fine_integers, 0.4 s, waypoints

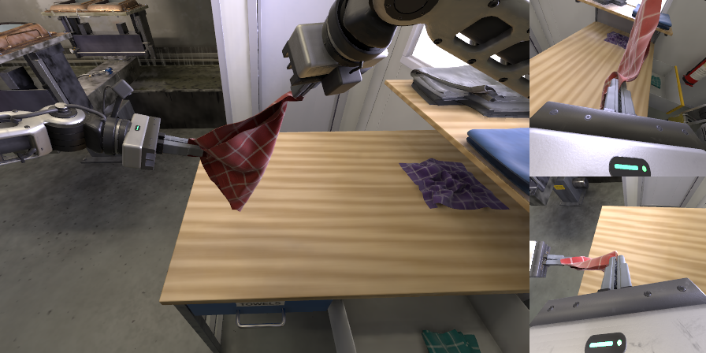R 488 -59 1219, 66 27 -70, 38 -92 0, 2. L 493 137 1093, 23 -90 -37, -97 -25 0, 2. Base. Head 0 43. Camera 123 0 1361, 73 0 -68, 0 -100 0
48752,-5913,121886,-27136,-5370,-11390,180,49286,13743,109306,17000,-13147,11524,221,0,0,0,-17,7504

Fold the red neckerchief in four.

46254,-4909,120386,-26996,-7338,-9940,47,47291,16746,110306,17382,-15105,9768,0,2,1,3,-21,7507
